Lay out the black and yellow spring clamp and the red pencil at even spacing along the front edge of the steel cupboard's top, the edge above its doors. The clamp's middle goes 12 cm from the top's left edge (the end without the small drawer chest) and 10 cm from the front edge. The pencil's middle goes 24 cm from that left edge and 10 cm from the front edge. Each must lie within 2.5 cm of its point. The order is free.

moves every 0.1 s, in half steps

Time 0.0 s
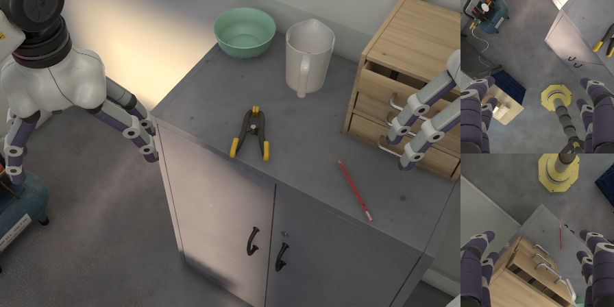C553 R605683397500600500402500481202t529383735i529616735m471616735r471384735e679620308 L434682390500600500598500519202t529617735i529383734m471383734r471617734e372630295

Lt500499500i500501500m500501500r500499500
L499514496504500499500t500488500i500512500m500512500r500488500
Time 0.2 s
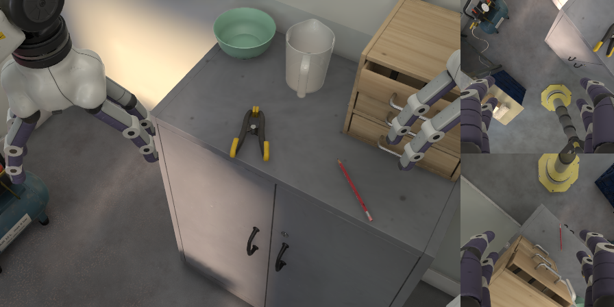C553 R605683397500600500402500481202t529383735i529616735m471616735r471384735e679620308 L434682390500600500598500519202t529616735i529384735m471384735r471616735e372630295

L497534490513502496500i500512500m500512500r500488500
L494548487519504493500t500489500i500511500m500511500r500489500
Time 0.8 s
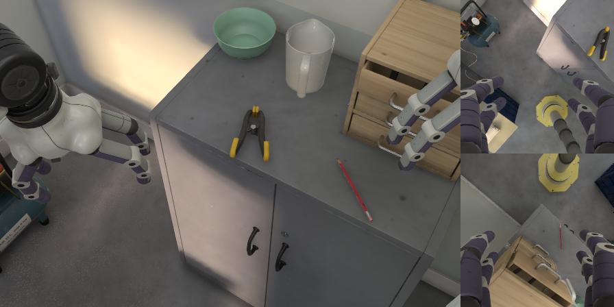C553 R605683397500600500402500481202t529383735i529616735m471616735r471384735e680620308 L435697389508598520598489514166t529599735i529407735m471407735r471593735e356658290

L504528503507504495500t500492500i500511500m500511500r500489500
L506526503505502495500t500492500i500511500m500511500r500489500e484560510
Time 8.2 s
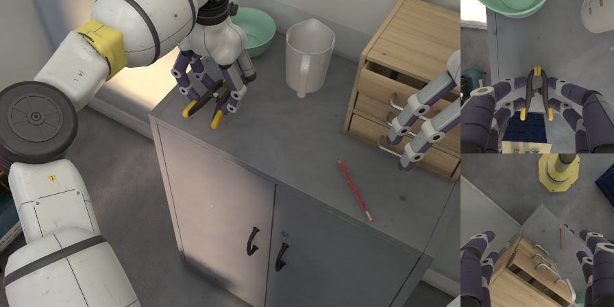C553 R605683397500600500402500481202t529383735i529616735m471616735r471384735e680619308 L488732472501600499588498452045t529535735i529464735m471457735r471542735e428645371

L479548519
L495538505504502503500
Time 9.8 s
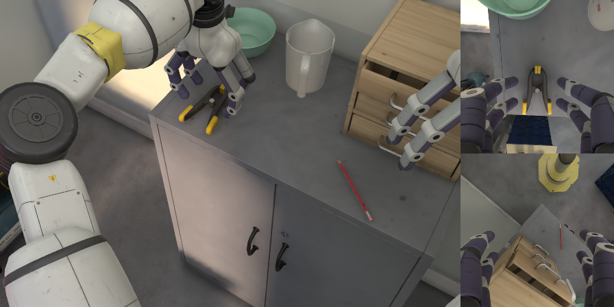C553 R605683397500600500402500481202t529383735i529616735m471616735r471384735e679620308 L486732474501600500587500450094t529560735i529440735m471437735r471562735e427645371

L502470500m500503500
L500486500
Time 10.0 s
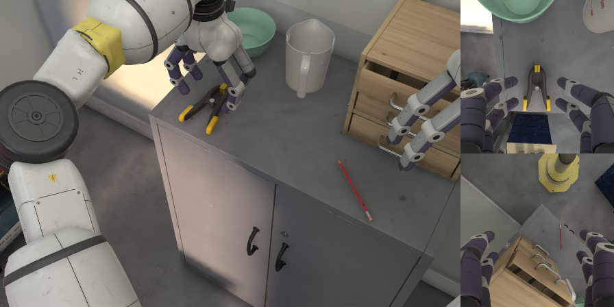C553 R605683397500600500402500481202t529383735i529616735m471616735r471384735e679620308 L487729473501600500587500450095t529560735i529440735m471439735r471560735e428644370

hold
hold
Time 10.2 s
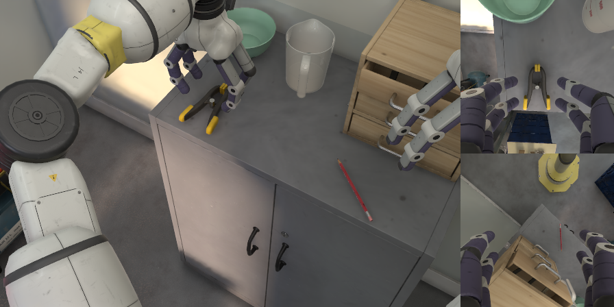C553 R605683397500600500402500481202t529383735i529616735m471616735r471384735e679620308 L487728473500600500587500450095t529560735i529440735m471440735r471560735e428644370

hold
Lt500502501i500497501m500497501r500503501
Lt500516503i500484503m500484503r500516503
Lt500533504i500468503m500468503r500532503
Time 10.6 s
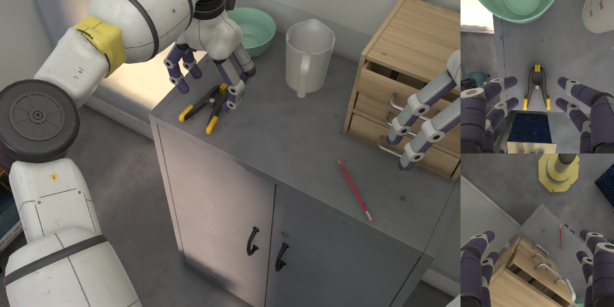C553 R605683397500600500402500481202t529383735i529616735m471616735r471384735e679620308 L487728473500600500587500450103t529565736i529436736m471436736r471564736e428644370

Lt500548500i500452500m500452500r500548500
Lt500537498i500464498m500464498r500536498
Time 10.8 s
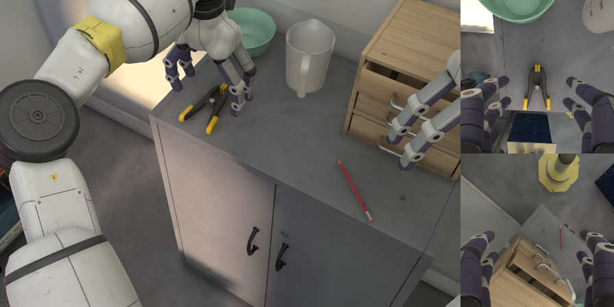C553 R605683397500600500402500481202t529383735i529616735m471616735r471384735e679620308 L487728473500600500587500450158t529593739i529409739m471409739r471591739e428644370

Lt500521496i500474496m500474496r500526496
Lt500510497
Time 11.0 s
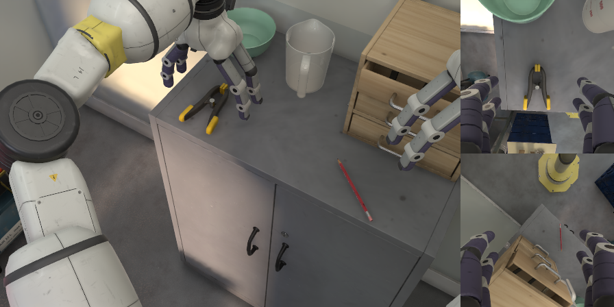C553 R605683397500600500402500481202t529383735i529616735m471616735r471384735e679620308 L487728473500600500587500450197t529612736i529389736m471389736r471611736e428644370

Lt500507498
Lt500505499
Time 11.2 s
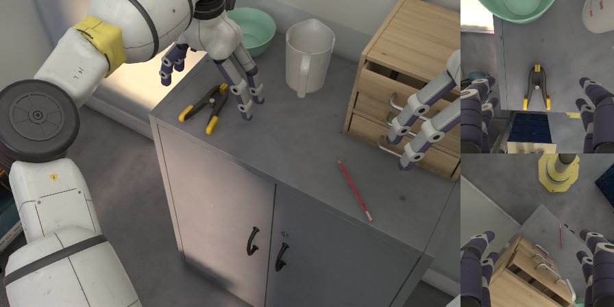C553 R605683397500600500402500481202t529383735i529616735m471616735r471384735e679620308 L487728473500600500587500450202t529617735i529384735m471384735r471616735e428644370

Lt500501500
Lt500498500
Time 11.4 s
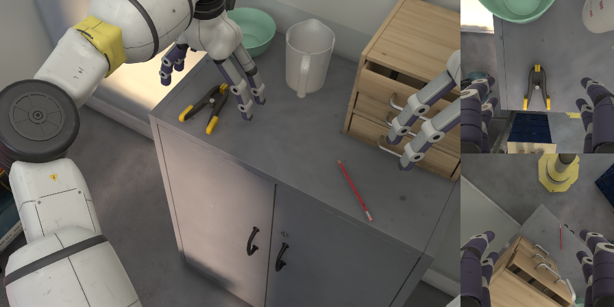C553 R605683397500600500402500481202t529383735i529616735m471616735r471384735e679620308 L487728473500600500587500450202t529619734i529384735m471384735r471616735e428644370

R507500497 L507500493t500486500i500511500m500511500r500489500
R515500492 L519500481e492500497
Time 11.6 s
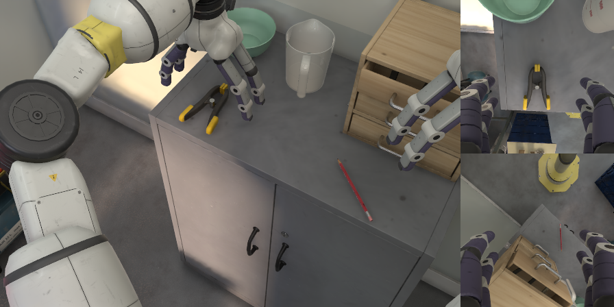C553 R605683397500600500402500481202t529383735i529616735m471616735r471384735e680620308 L487728473500600500587500450202t529615735i529386735m471386735r471614735e428643370

R533500485 L533498466t500489500i500511500m500511500r500489500
R550500475 L543498458500498500500t500493500i500510499m500510499r500490499
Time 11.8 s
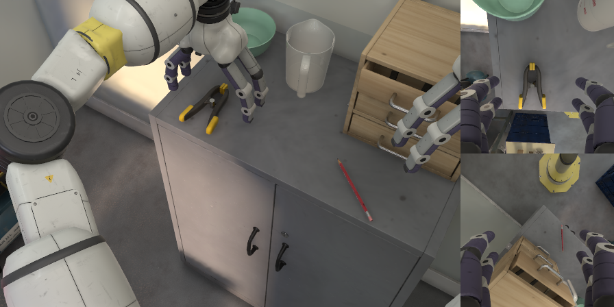C553 R608683395500600500402500481202t529383735i529616735m471616735r471384735e683619306 L490729470500600501587500451184t529605735i529395735m471395735r471605735e427643369

R561498469 L547498452498494498500t500494500i500511499m500511499r500490499
R565498469 L548498450496488497500t500495500i500511500m500511500r500490500
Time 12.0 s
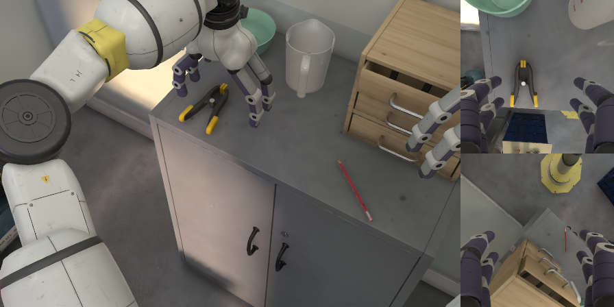C553 R615683392500600501402500481202t529383735i529616735m471616735r471384735e690619303 L496728465500600501588500452173t529601735i529402735m471402735r471598735e426641368

R554500474 L546500450497486495500t500494500i500512500m500512500r500489500
R539500481 L545500452497484493500t500493500i500513500m500513500r500488500
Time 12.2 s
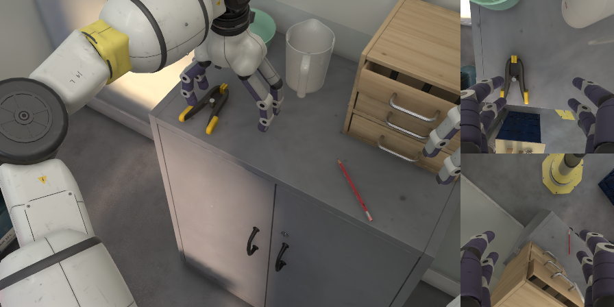C553 R621683389499600501402500481202t529383735i529616735m471616735r471384735e696619299 L501728459501600501591499458164t529598735i529408735m471408735r471593735e426639366

R522500489 L546500450497484493500t500492500i500512500m500512500r500489500e491492491
L545498452497482493500t500491500i500512500m500512500r500488500e491492491
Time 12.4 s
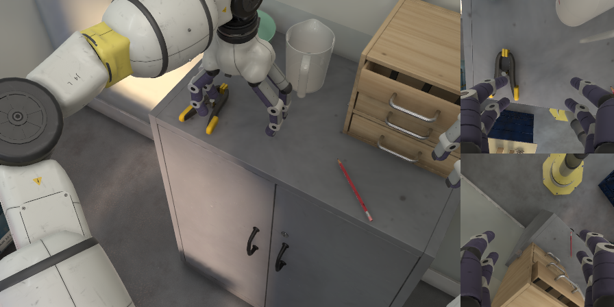C553 R624683388499600501402499481202t529383735i529616735m471616735r471384735e699619298 L506728454503600501593498464150t529592735i529417734m471417734r471585735e425637365

R502500500 L543500454497482495500t500491500i500512500m500512500r500488500e495490491
L545500454497480493500t500491500i500512500m500512500r500488500e496488489
